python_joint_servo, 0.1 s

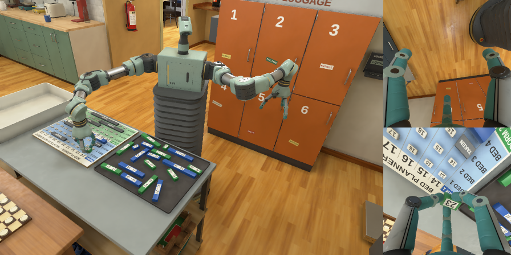R joints 79 46 -81 71 -132 107 89, 581 -375 80, 0 0 -100, 16 99 0, 20, tips 0 -16 145, 16 9 145, -17 9 145. L joints 99 22 72 114 33 125 87, 183 582 255, 0 0 -100, 0 -100 0, 142, tips 0 82 147, 71 -41 147, -71 -41 147. Torso joints 355. Base. Camera 1433 315 904, -82 -13 -56, -20 98 6
right.servo_j([1.377, 0.808, -1.413, 1.233, -2.301, 1.867, 1.550])
right.gripper.move(0.020)
right.move_thumb(0.000, -0.016, 0.145)
right.move_index(0.016, 0.009, 0.145)
right.move_middle(-0.017, 0.009, 0.145)
left.servo_j([1.721, 0.386, 1.251, 1.994, 0.568, 2.182, 1.523])
left.gripper.move(0.142)
left.move_thumb(0.000, 0.082, 0.147)
left.move_index(0.071, -0.041, 0.147)
left.move_middle(-0.071, -0.041, 0.147)
torso.move(0.355)
base.move(0.000, 0.000, 0.000)

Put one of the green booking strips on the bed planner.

right.servo_j([1.328, 1.003, -1.391, 1.437, -2.287, 1.851, 1.592])
right.gripper.move(0.005)
right.move_thumb(0.000, -0.004, 0.139)
right.move_index(-0.013, 0.000, 0.126)
right.move_middle(0.012, 0.000, 0.126)
